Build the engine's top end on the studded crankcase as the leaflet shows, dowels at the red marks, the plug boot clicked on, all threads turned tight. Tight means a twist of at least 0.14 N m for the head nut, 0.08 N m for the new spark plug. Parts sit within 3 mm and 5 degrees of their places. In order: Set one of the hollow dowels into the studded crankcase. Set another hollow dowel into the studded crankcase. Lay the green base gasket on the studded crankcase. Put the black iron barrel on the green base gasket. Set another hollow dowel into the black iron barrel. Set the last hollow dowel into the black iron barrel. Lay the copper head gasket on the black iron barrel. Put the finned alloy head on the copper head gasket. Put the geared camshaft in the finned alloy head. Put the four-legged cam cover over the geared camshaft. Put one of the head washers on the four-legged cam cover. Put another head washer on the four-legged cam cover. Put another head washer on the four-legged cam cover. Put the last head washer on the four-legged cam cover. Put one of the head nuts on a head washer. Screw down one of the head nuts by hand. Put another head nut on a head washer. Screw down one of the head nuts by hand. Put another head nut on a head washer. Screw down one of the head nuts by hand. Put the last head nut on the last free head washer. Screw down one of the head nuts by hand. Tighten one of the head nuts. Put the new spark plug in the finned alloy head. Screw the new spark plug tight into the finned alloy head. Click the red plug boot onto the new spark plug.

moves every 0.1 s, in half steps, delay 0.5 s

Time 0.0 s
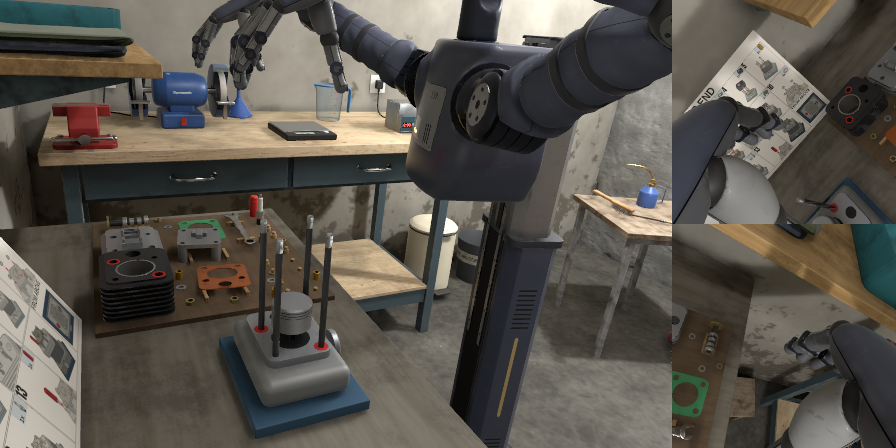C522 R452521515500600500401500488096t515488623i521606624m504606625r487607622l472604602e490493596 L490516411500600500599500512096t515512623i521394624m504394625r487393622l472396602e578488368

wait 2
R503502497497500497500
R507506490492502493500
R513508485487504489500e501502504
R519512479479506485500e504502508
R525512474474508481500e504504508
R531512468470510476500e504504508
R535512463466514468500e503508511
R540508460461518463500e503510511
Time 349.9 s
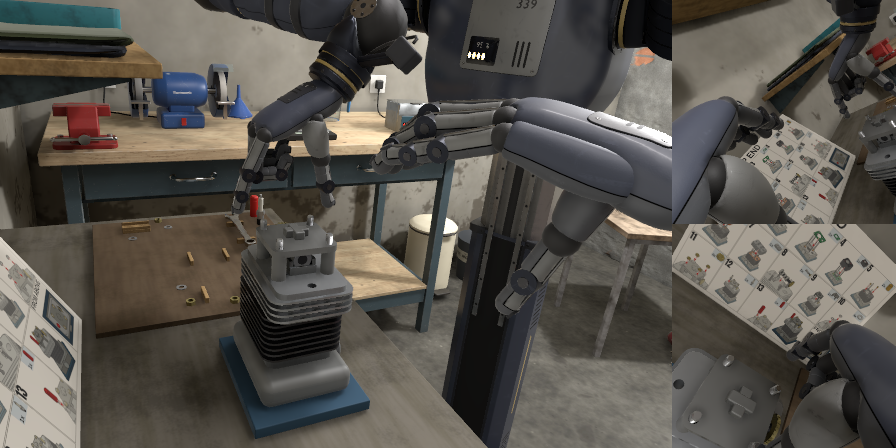C522 R489547394500600498409499459064t515493624i515601625m506543574r490540566l479539560e457487461 L524529333449576540560565453096t515512623i521394624m504393625r487393621l472397603e613525355

R469524532500494500500t500502499i500498499e485504548
R471528531500492500500t500503500i500496499e488504546
R472528529500490500500t500506500i500495497e490506545
R471530531500490500500t500504499i500496495e491510548
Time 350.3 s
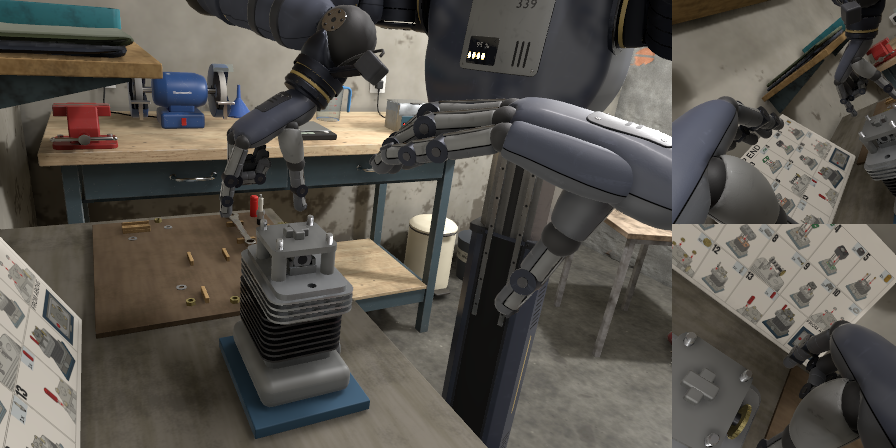C522 R483551401500600498410499456055t515498626i515592627m506543573r490540565l479539559e452488472 L524529333449576540560565453096t515512623i521394624m504393625r487393621l472397603e613525355

R471530531500490500500t500505497i500495492e490506551
R472530529500490500500t500504495
R472530529500490500500t499505493i499496492
R474530530500490500500t499503493
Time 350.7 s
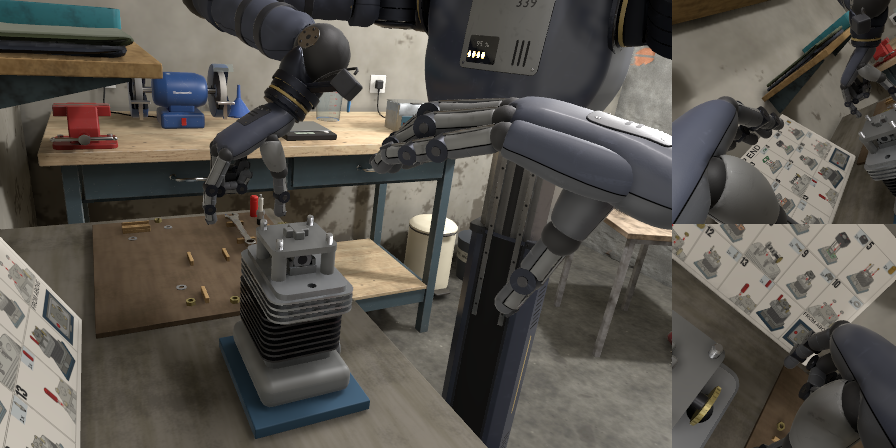C522 R477557408500600499413499452053t515499625i515591625m506544574r490540566l479539560e449489482 L524529333449576540560565453096t515512623i521394624m504393625r487393621l472397603e613525355

R474530530500490500500t500505491i501496492
R474532530500490500500t500505492i501497495
R473534531500490500500t501505493i501495497
R471536533500490500500t501505495
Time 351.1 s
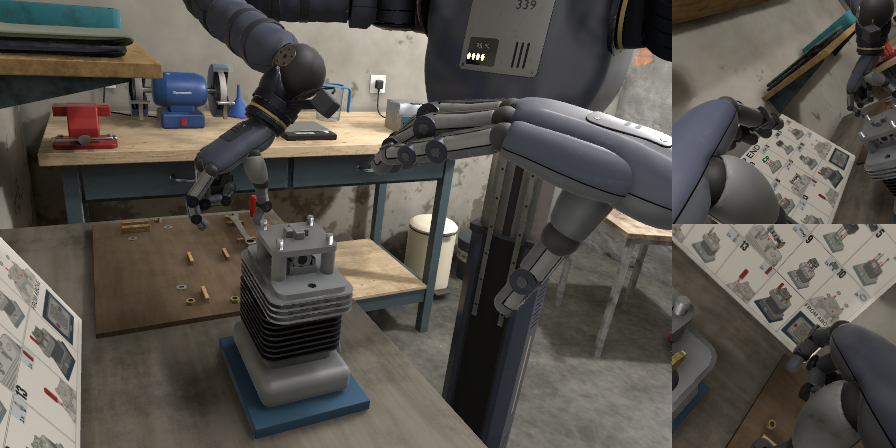C522 R470564414500600499417499445043t516506622i516584617m506544574r490540566l479539560e448491493 L524529333449576540560565453096t515512623i521394624m504393625r487393621l472397603e613526355

R471538533500490500500t501504497i501496500e503504543
R470542535500490500500t501505499i501496500e505504537
R468546536500492500500t501505500i501495500e505506537
R465550537500492500500t500505500i500495500e506508535
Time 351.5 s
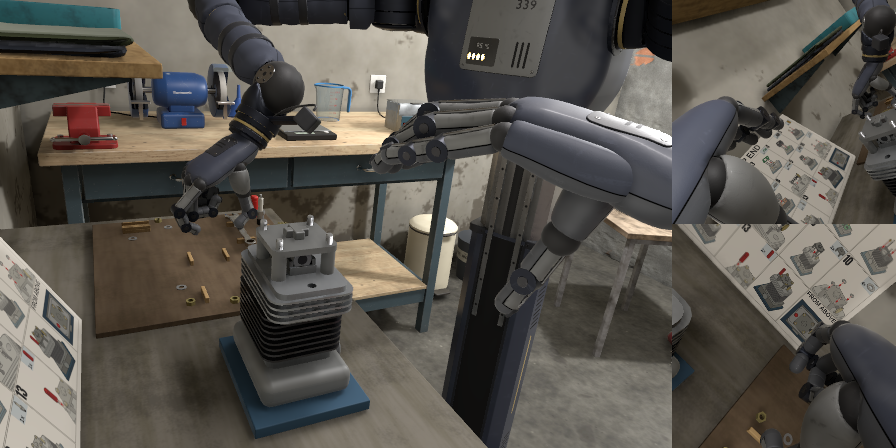C522 R464571422500600500422500438033t515513610i516579608m506544574r490540566l479539560e447493503 L524529333449576540560565453096t515512623i521394624m504393625r487393621l472397603e613526355

R465554539500492500500i500495500
R469556532500492500500
R477556526500494500500t500501500
R487548515t501503500
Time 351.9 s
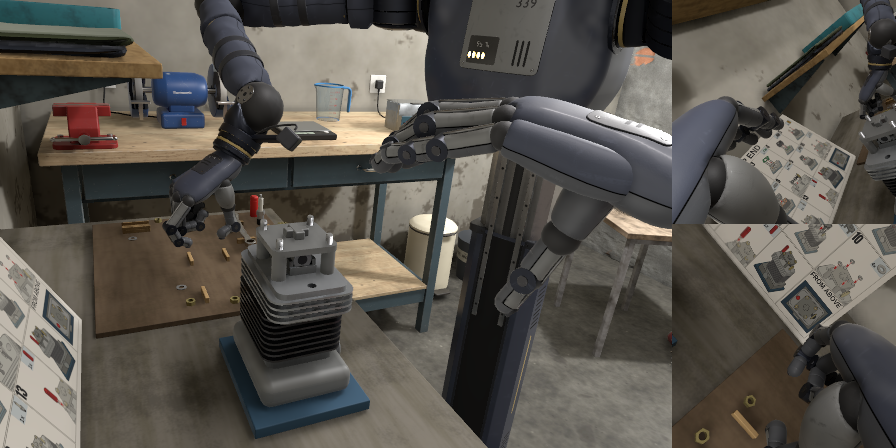C522 R457580429500600500427500432025t516519607i517573608m506544574r490540566l479539560e448495512 L524529334449576540560565453096t515512623i521394624m504393625r487393621l472397603e613525355

R494536505t500500499i500499499
R501518498t501503498i501496498m500500499r500500499l500500499
Rt500502500i500499500m501500500r500500499l500499500
Rt500503500i500497500m500500499l500500499
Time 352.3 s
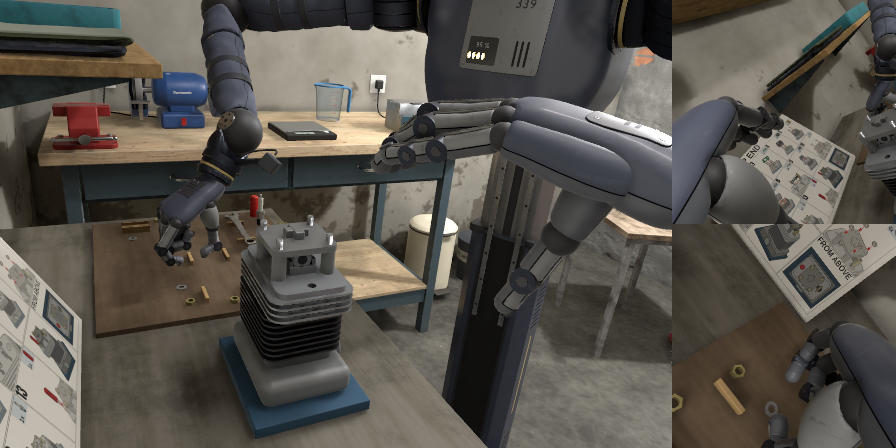C522 R450592436500600500431500428018t516523607i517568608m506544574r490540566l479539560e449497518 L524529334449576540560565453096t515512623i521394624m504393625r487393621l472397603e613525355

Rt500500501i499502501m500500501r500500501l501500500
R497500501i500502500
R493508502
R489514501
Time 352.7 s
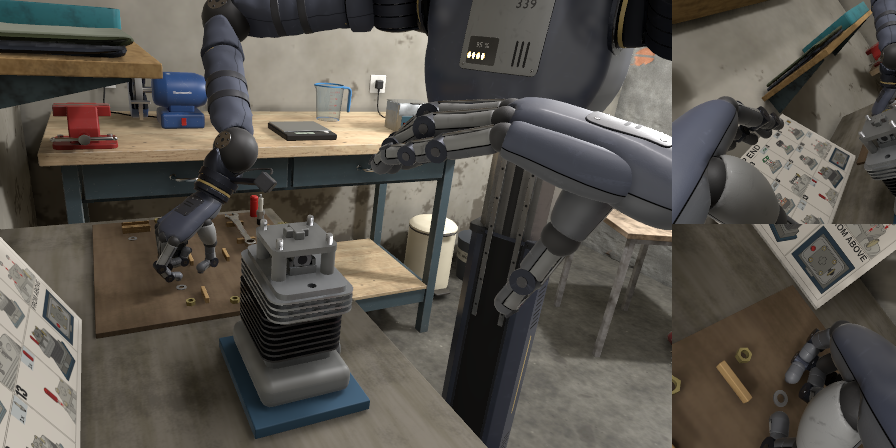C522 R449599438500600500432500427016t517525606i517567607m506543574r490540566l478539560e450501518 L523529333449576540560565453096t515512623i521394624m504393625r487393621l472397603e613525355

R487518500
R487520502
R489518503
R492514500
hold
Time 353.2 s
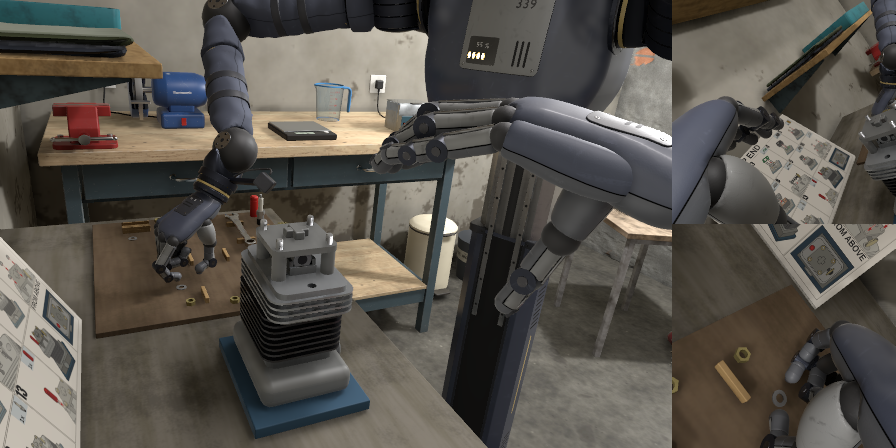C522 R449599438500600500431500427014t517526606i517567608m506543575r490540566l479539559e450501518 L524529334449576540560565453096t515512623i521394624m504393625r487393621l472397603e613525355

hold
Rt500504500i500497501
Rt500505500i500496501
Ri500495501
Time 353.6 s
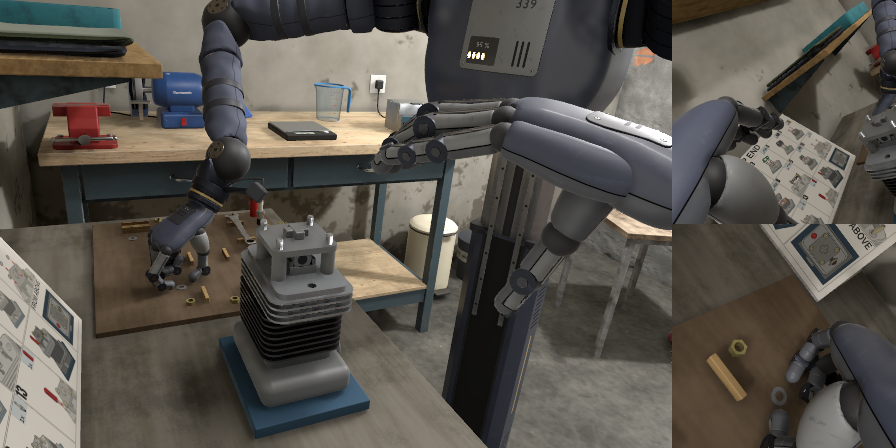C522 R446603438500600500431500427015t517526607i517568607m506543575r490540566l479539559e450503517 L524529333449576540560565453096t515512623i521394624m504393625r487393621l472397603e613525355

Ri501495500
Ri501495500
Rt501502500i501495500
Rt500503500i500495500
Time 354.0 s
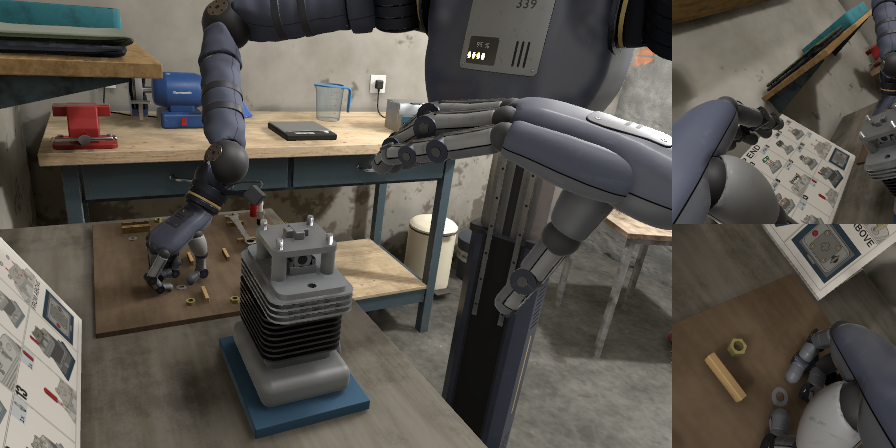C522 R445604438500600500431500427012t517528607i517566608m506543575r490540566l479539559e450503516 L524529333449576540560565453096t515512623i521394624m504393625r487393621l472397603e613525355

Rt500503500i500495500
Rt500503500i500495500
Rt500501499i500498499m500500499r500500499
Rt501503497i501497497m500500497r500500497l500500498
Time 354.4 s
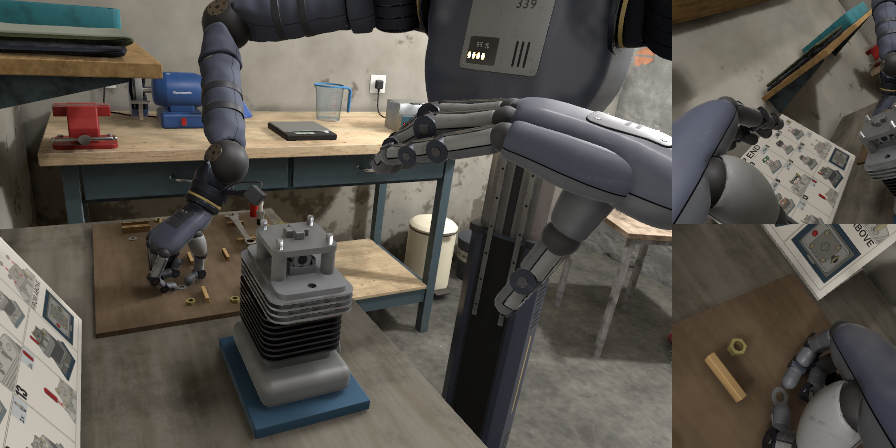C522 R445604438500600500431500427006t517531607i518560608m506543575r490540566l479539559e450503516 L524529334449576540560565453096t515512623i521394624m504393625r487393621l472397603e613525355

hold
Rt500505498i501495498m500500497r500500497l500500497
Rm500500497r500500497
Rm500500497r500500497l501500498
R500502500m500500497r500500497l501501498
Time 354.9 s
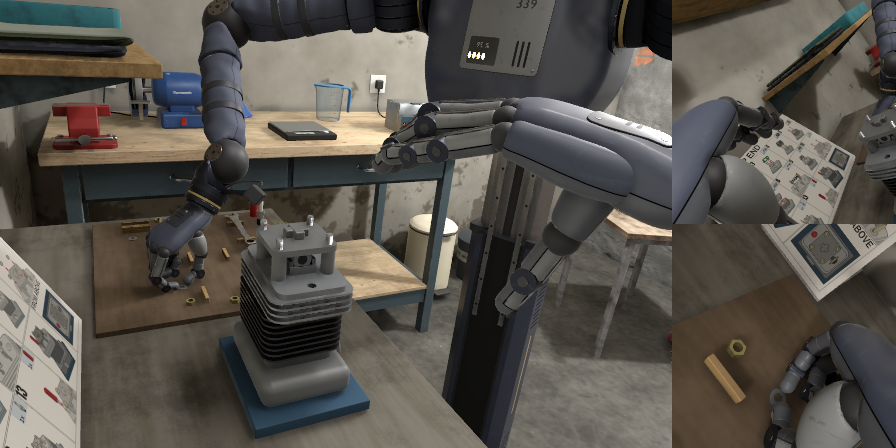C522 R445604438500600500431500427003t517533607i518557609m506543574r490540566l479539559e450503516 L524529333449576540560565453096t515512623i521394624m504393625r487393621l472397603e613525355

hold
R500500500m500500497r500501498l500500498
R500488500e498490499
R503474497500498500500m500501498r500501498l500501498e497482503
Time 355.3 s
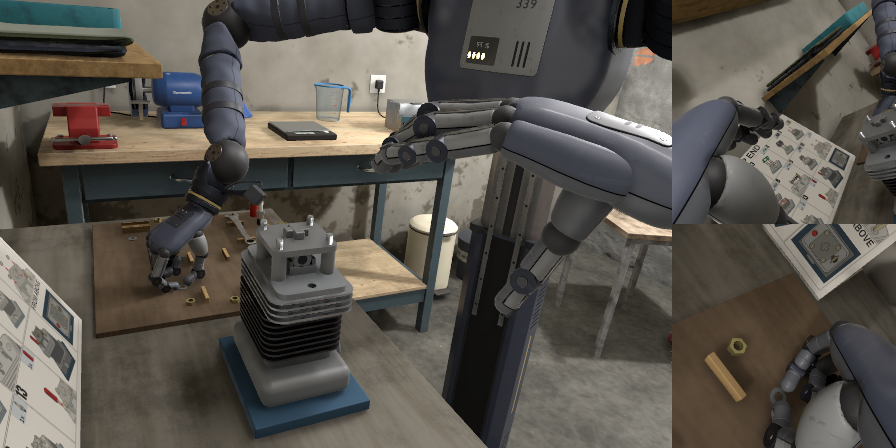C522 R445604438500600500431500427003t518533607i519558608m506544571r490540562l479539556e450503516 L524529334449576540560565453096t515512623i521394624m504393625r487393621l472397603e613525355

R514458488e497480503
R527448479500496500500e496478499
R537440470500494500500m500500499r499501499e495476490
R540438464500494500500
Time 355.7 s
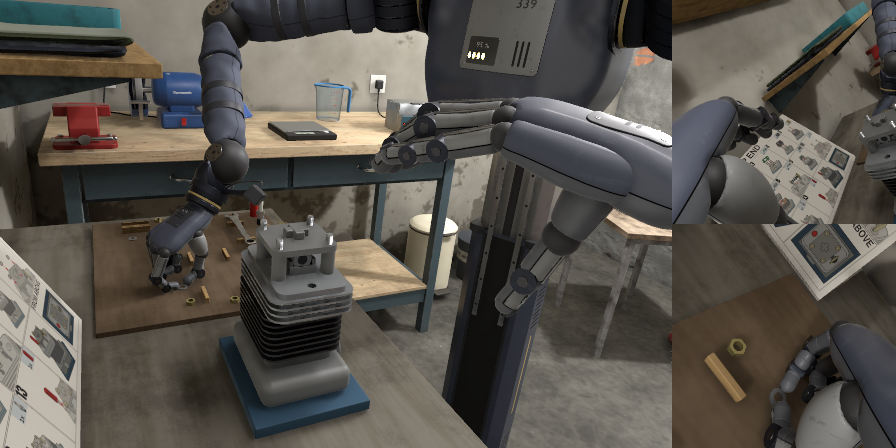C522 R446604438500600500431500427003t517533607i519557608m507544567r491540559l479540554e450503517 L524529334449576540560565453096t515512623i521394624m504393625r487393621l472397603e613525355

R544436461500494500500
R545436462500494500500
R545438462500492500500
R545440462500490500500e494472465
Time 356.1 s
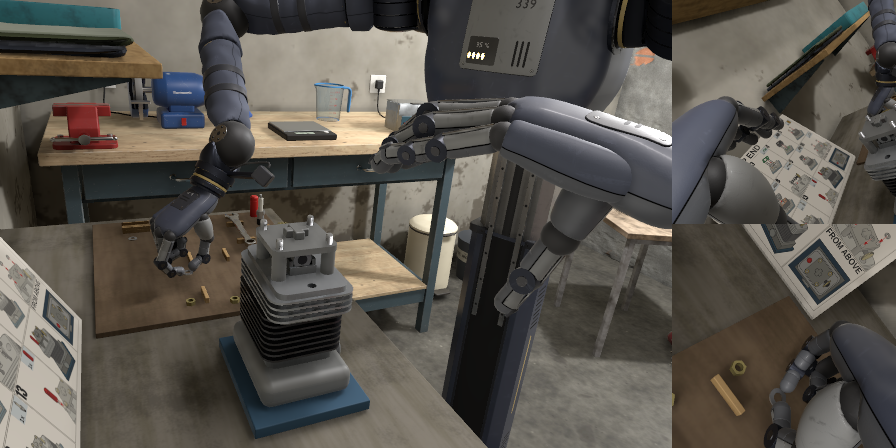C522 R449594435500600500433500426003t517533607i519557608m506544565r491541558l479541552e449499517 L524529334449576540560565453096t515512623i521394624m504393625r487393621l472397603e613525355

R548440461500490500500e495474461
R548440461500490500500e498478460
R549442459501490498500e497474457
R547444456501490498500
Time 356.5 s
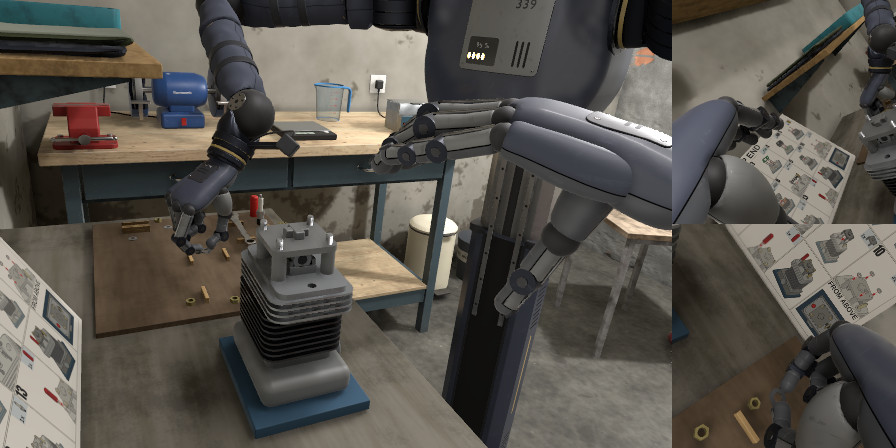C522 R459580427500600500437500423003t517533607i519557608m507544564r490542557l479541552e448495513 L524529333449576540560565453096t515512623i521394624m504393625r487393621l472397603e613525355

R549444457500492500500
R549444457500492500500
R552448455500492500500
R552452453500492500500e513470433
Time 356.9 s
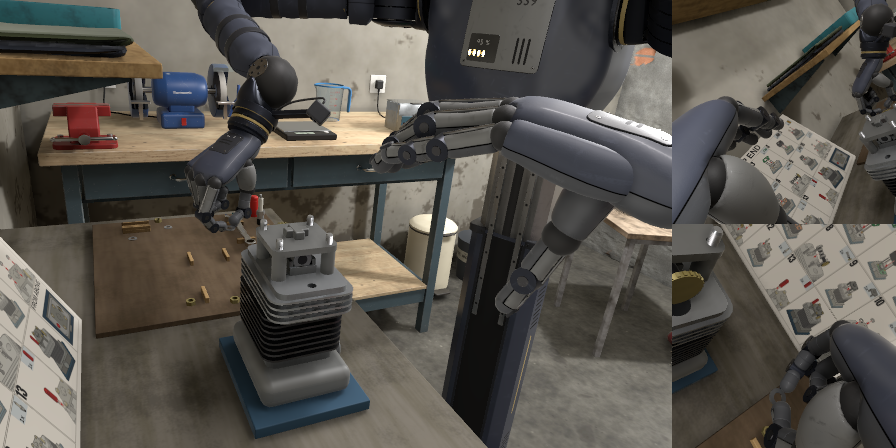C522 R469567418500600500443499418003t517533607i519557608m507544564r490542557l479541552e447489506 L524529333449576540560565453096t515512623i521394624m504393625r487393621l472397603e613525355

R553460450500492500500e516470428
R555470444500490500500
R558486441501490498500
R556502440500490500500
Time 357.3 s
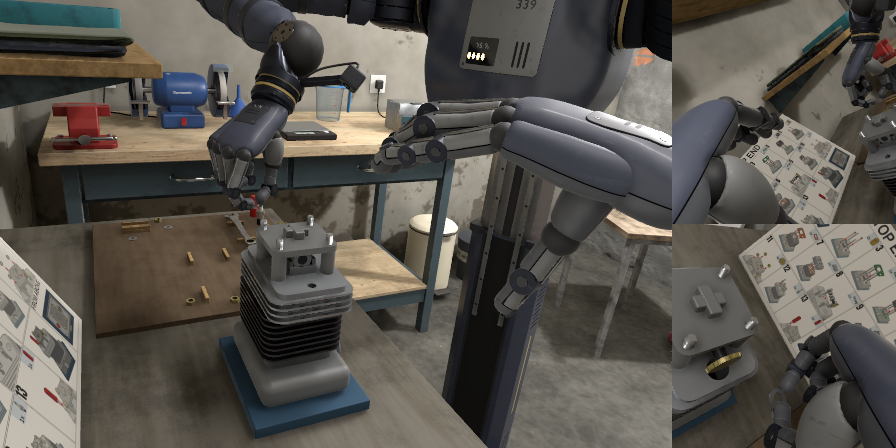C522 R480555408500600500448500415003t517533607i519557608m507544564r490542557l479541552e447484495 L524529333449576540560565453096t515512623i521394624m504393625r487393621l472397603e613525355

R550512447500490500500e528506431
R539516456500490500500
R523522474
R512524489498498499500
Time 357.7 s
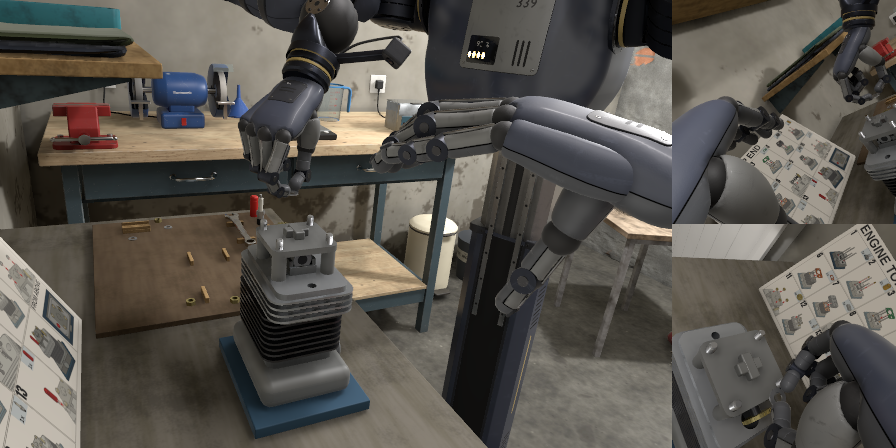C522 R492547396500600500454500411003t517533607i519557608m507544564r490542557l479541552e450478480 L524529333449576540560565453096t515512623i521394624m504393625r487393621l472397603e613525355

R504516499
R499506502
hold
R500500500
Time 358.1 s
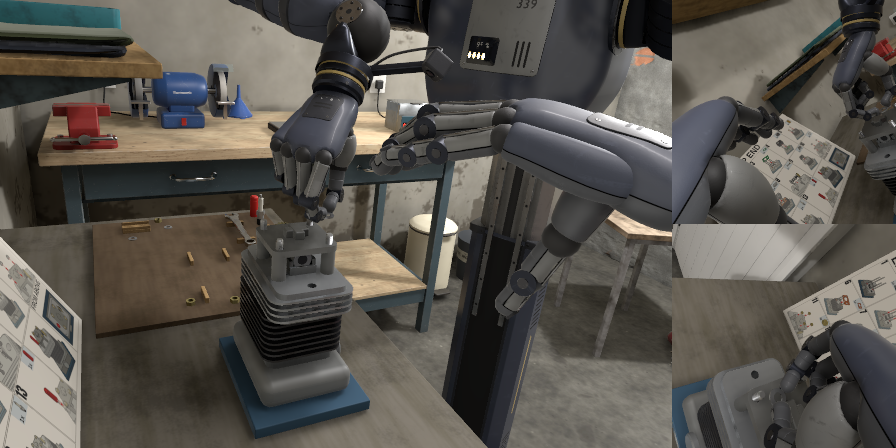C522 R502550386500600501460501408003t517533607i519557608m507544564r490542557l479541552e456480465 L524529333449576540560565453096t515512623i521394624m504393625r487393621l472397603e613525355

hold
R498504499
R496508499
R498512499
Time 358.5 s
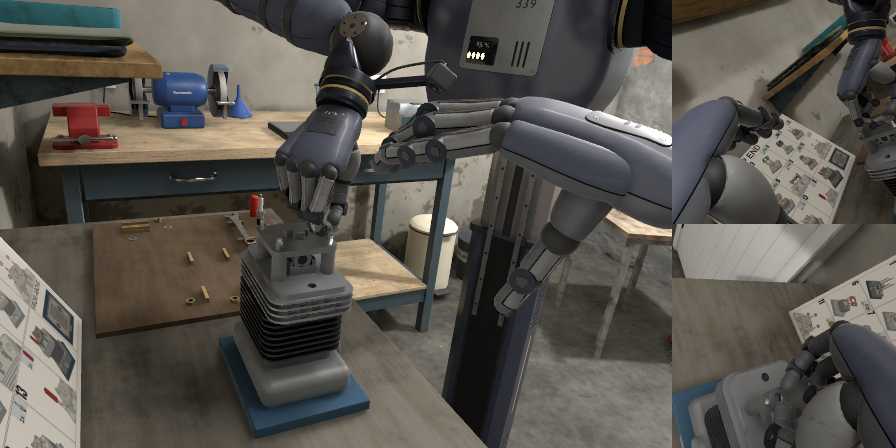C522 R502553385500600500461500408003t517533607i519557608m507544564r490542557l479541552e456482463 L523529334449576540560565453096t515512623i521394624m504393625r487393621l472397603e613525355

R500512500
R500512500
R500510500t501503498i501496498
Rt500501499i500499499
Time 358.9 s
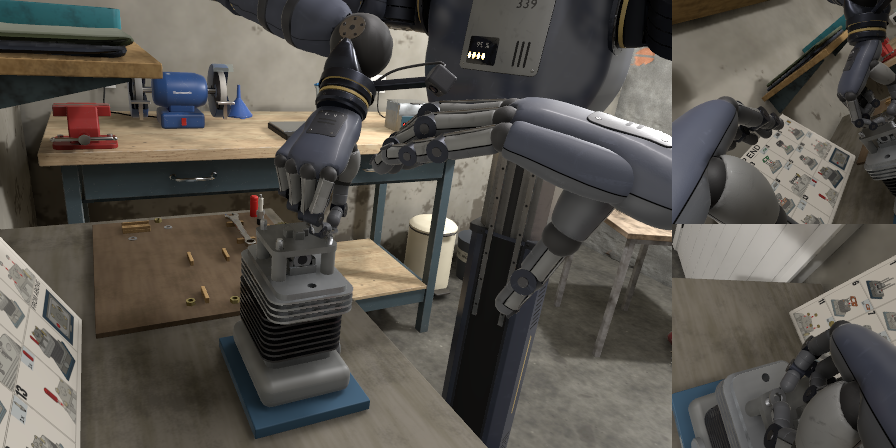C522 R502554385500600500461500408003t517533607i519557608m507544564r490542557l479541552e456483463 L524529333449576540560565453096t515512623i521394624m504393625r487393621l472397603e613525355

Rt500499500i500501500
Rt500497500i500502500
Rt500495501i500504500
Rt500494500i499508500m500499504r500500502l500499502
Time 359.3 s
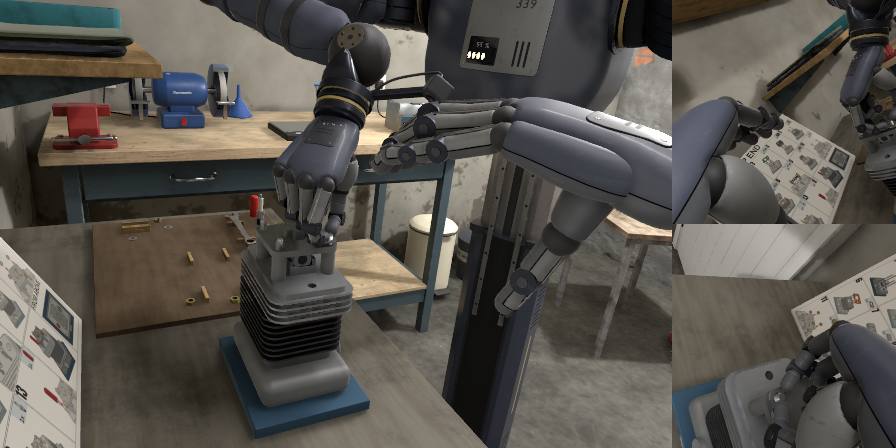C522 R502556385500600500461500408003t517533607i519557608m507544564r490542557l479541552e456485463 L524529333449576540560565453096t515512623i521394624m504393625r487393621l472397603e613525355

Rt500497499m500500506r500500504l500499504
Rm500500506r500499503l500499503
Rm500500505r500497504
Rt500501500i500500499m500500504r500498504l500500502
